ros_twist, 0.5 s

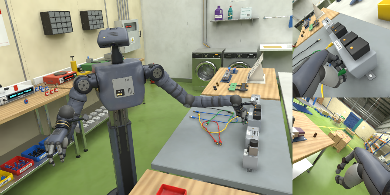R 494 -407 244, 32 -14 -94, 81 -47 35, 19, tips 11 23 124, 20 37 119, 4 78 126, -10 41 60, -22 40 54. L 315 760 55, 8 10 -99, 58 -81 -3, 15, tips 14 -33 124, 22 -64 126, 3 -61 125, -10 -43 56, -22 -42 51. Base. Camera 1407 -349 778, -88 34 -33, 38 92 -8

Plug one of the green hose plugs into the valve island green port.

right_twist: {linear: {x: 0.001, y: 0.000, z: 0.000}, angular: {x: 0.00, y: 0.00, z: 0.00}}
right_gripper: {position: 0.019}
right_thumb: {thumb_x: 0.000, thumb_y: 0.000, thumb_z: 0.000}
right_index: {index_x: 0.000, index_y: 0.000, index_z: 0.000}
right_middle: {middle_x: 0.000, middle_y: 0.000, middle_z: 0.000}
right_ring: {ring_x: 0.000, ring_y: 0.000, ring_z: 0.000}
right_little: {little_x: 0.000, little_y: 0.000, little_z: 0.000}
left_twist: {linear: {x: -0.023, y: -0.022, z: -0.005}, angular: {x: 0.89, y: -0.99, z: 0.21}}
left_gripper: {position: 0.023}
left_thumb: {thumb_x: 0.002, thumb_y: 0.007, thumb_z: 0.002}
left_index: {index_x: 0.004, index_y: -0.001, index_z: 0.000}
left_middle: {middle_x: 0.006, middle_y: -0.007, middle_z: 0.001}
left_ring: {ring_x: 0.001, ring_y: 0.005, ring_z: 0.016}
left_little: {little_x: 0.001, little_y: 0.002, little_z: 0.011}
cmd_vel: {linear: {x: 0.000, y: 0.000}, angular: {z: 0.002}}
